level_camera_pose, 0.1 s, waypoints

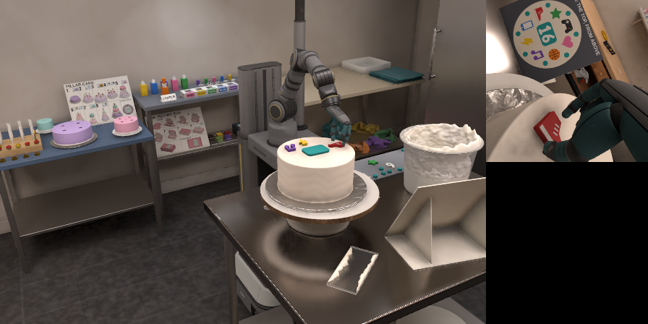R 301 610 1471, -16 98 -11, 58 0 -82, 22, tips 13 15 104, 13 64 105, 5 36 58. Base. Camera 895, -2 42 91, 100 4 0
R575653618484598489558500418022t500500500i500500500m500500500 B500500500

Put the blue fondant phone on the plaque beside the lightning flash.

R578645635487598486573500432023m500500503
